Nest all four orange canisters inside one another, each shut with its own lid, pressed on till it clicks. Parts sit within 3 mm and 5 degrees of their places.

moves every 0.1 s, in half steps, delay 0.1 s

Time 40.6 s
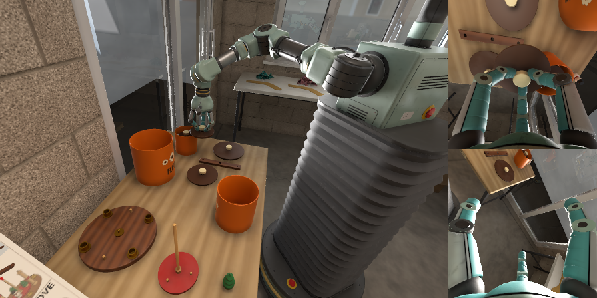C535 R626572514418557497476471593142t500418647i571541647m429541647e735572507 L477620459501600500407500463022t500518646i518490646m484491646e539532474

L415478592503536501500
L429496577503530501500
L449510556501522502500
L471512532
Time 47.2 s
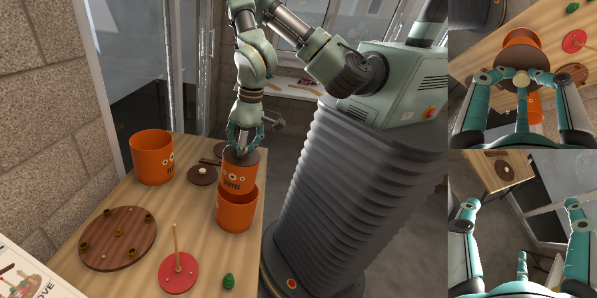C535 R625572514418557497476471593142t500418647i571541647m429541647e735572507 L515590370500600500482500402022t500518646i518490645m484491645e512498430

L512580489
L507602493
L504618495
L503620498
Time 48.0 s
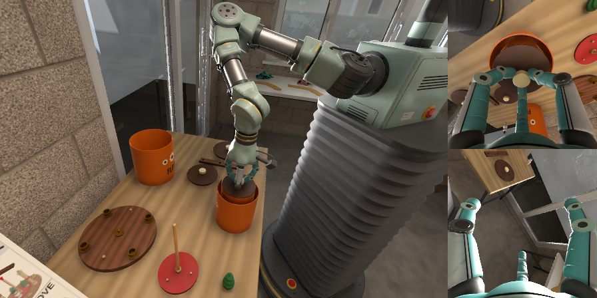C535 R625572514418557497476471593142t500418647i571541647m429541647e735572507 L516621368499600499482499402022t500518646i518490645m484491645e499520422

L502534499
L503522498
hold
hold
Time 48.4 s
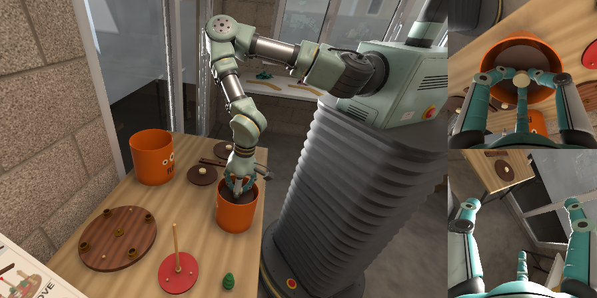C535 R625572514418557497476471593142t500418647i571541647m429541647e735572507 L516629368499600499482499402022t500518646i518489645m484491646e497527419

L502498499
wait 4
L502500499t500485493i481511490m519512489
Lt500499500i499500500m501500500
Lt500501500i501499500m499499500
Lt500502500i502499500m498499500
Lt500503500i502499500m498499500
Lt500503500i503499500m498499500
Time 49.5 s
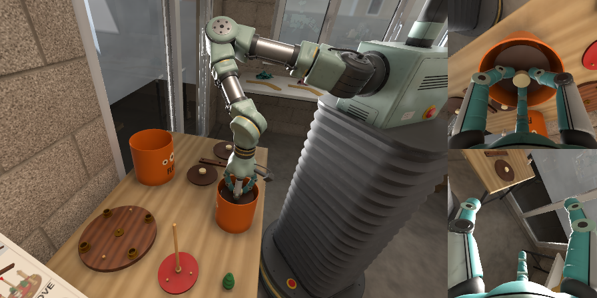C535 R626572514418557497476471593142t500418647i571541647m429541647e735572507 L516630368499600499482499402027t500521646i520488646m481489646e497527419

L502498499i502499500
Li500500499m498499500
Li499500500
Lt500501500m498499500
Lt500502500i501500501m498499500
L502496499t500503500i501499501
Li502499500
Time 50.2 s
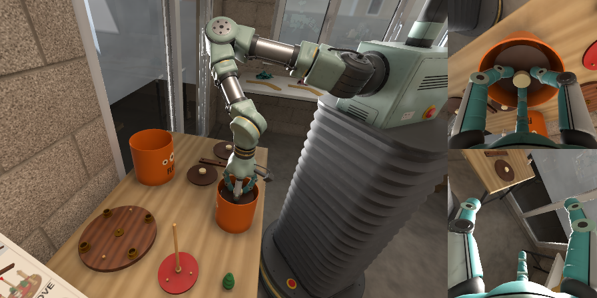C535 R625572514418557497476471593142t500418647i571541647m429541647e735572507 L516630368499600499482499402035t500526646i522487646m478487646e497528419

Li501499500m499499500
hold
hold
hold
Li501500501
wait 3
L502474499
L501450502
L492430520500504500500
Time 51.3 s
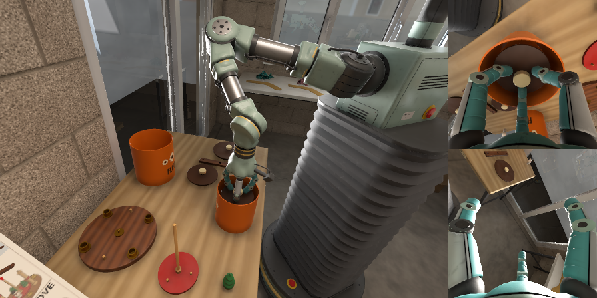C535 R625572514418557497476471593142t500418647i571541647m429541647e735572507 L516629369499600499482499402038t500527646i524486647m477486646e497527420

L479432541500508500500t500503501i502499500m497499501
L462460572499514506500e547456591
L448492591500516510500m498499500e550482602
L443522601499520520500t500501500e550512609
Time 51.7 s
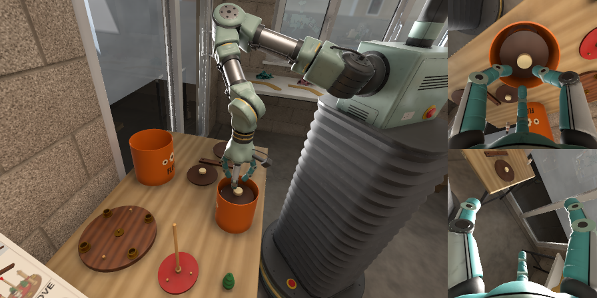C535 R625572514418557497476471593142t500418647i571541647m429541647e735572507 L513619374499600499478499402041t500529647i525486647m475486647e502518429

L443538601499520527500e549538604
L450546594500520536500e546558597
L453548587501520538500e546566590
L452550586502522528500e548562581
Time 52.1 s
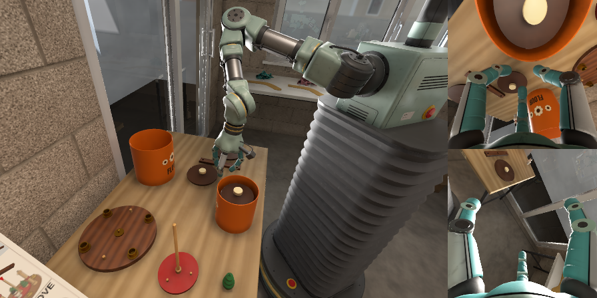C535 R625572514418557497476471593142t500418647i571541647m429541647e735572507 L503624391486599499468495405043t500530647i526485647m475485646e510522445

L448556591502522513500e546546568
L446560592502520492500e532524541
L448562591500518476500e516502520
L448560584496516466500e498496497
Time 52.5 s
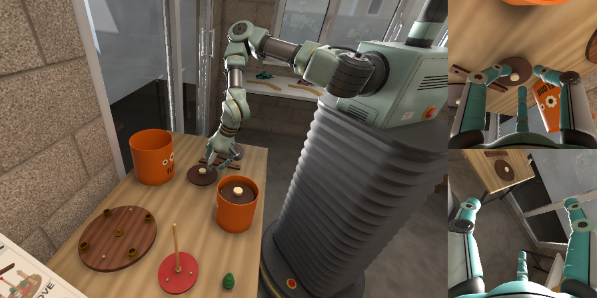C535 R626572514418557497476471593142t500418647i571541647m429541647e735572507 L495633406476597502458492410043t500530647i526485647m475485646e517531456

L448556574494512463500e497514499
L457552558493508471500e504544509
L469546540494504480500e515564522
L485530525498500489500e512552518
